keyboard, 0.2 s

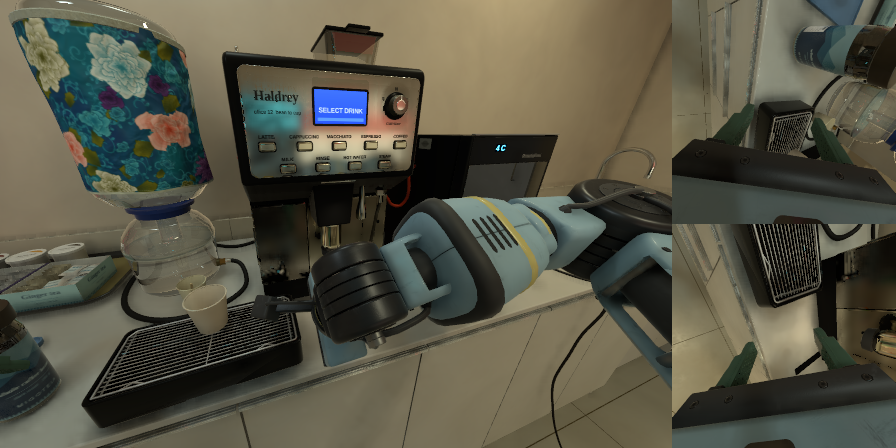R -22 298 286, -20 79 58, -26 -61 75, 80. L -399 301 159, -19 80 57, -26 -60 76, 80. Base. Head -17 22. Camera 434, 0 38 93, 100 0 0

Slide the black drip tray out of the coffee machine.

esc
